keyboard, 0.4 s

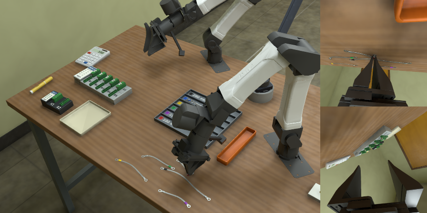R -109 764 1283, -84 37 -39, 29 -31 -91, 75. L 28 864 716, -46 84 -27, 51 0 -86, 5. Camera 878, -5 64 77, 100 8 0

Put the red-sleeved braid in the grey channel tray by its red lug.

L> d1 r9 w3 q1 l1 x5
